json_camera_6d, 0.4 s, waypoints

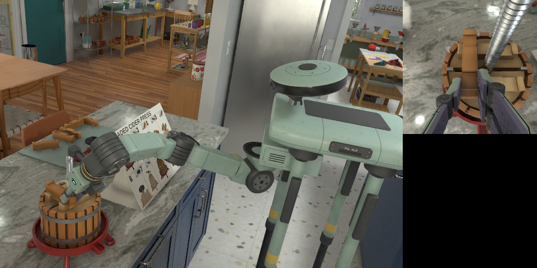R -355 166 951, -59 51 62, 57 -27 77, 21. Base. Camera 808, 13 -90 -41
{"arm": {"position": [-0.355, 0.166, 0.951], "rotation": [-0.565, -0.814, 0.135, 0.572, -0.268, 0.775], "gripper": 0.021}, "base": [0.000, 0.000, 0.000]}

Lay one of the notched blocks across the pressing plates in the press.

{"arm": {"position": [-0.355, 0.167, 0.951], "rotation": [-0.567, -0.813, 0.130, 0.567, -0.271, 0.778], "gripper": 0.036}, "base": [0.000, 0.001, 0.000]}
